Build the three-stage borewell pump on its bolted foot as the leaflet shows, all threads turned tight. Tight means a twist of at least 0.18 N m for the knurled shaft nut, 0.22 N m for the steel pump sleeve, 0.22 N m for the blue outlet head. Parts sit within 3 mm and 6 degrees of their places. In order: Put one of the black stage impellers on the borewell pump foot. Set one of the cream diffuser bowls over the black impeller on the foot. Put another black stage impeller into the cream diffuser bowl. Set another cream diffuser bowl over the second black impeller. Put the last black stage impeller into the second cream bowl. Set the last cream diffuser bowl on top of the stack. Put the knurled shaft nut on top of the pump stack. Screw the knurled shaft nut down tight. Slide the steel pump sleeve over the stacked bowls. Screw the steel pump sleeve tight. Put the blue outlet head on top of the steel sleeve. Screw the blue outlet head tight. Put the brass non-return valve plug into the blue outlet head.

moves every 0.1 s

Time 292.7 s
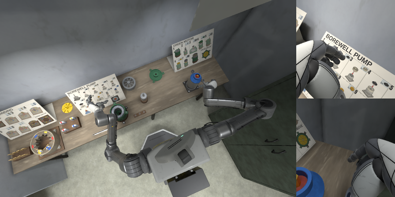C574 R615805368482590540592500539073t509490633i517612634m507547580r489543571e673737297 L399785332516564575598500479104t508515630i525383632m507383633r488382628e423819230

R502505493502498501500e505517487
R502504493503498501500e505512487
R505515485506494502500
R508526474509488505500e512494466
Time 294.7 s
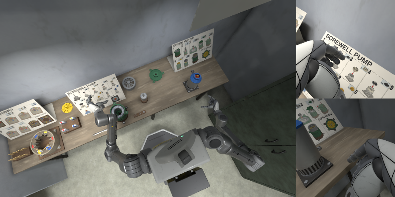C574 R622838338439564547561500579073t509490633i517612635m507547580r489543571e664776217 L399785332516564575598500479104t508515630i525383632m507383633r488382628e423818230

hold
hold
hold
hold
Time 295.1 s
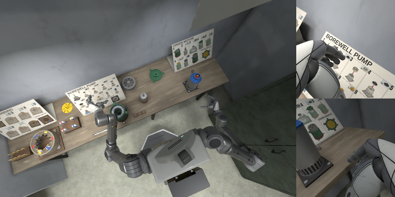C574 R622838338439564547561500579073t509490633i517612635m507547580r489543571e664776217 L399785332516564575598500479104t508515630i525383632m507383633r488382628e423818230

done
